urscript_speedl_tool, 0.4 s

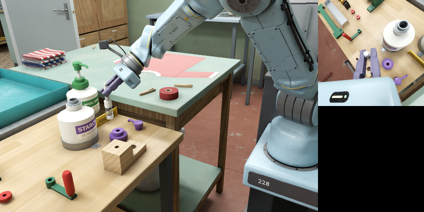R -160 278 703, -73 59 -34, -42 1 91, 10. Base. Camera 475, -2 43 90, 100 4 0

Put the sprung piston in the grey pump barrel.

speedl(in_tool([0.157, 0.121, 0.049, -0.49, 0.00, 0.34]), a=5)
rq_move(254)
set_base([0.000, 0.000, 0.000])
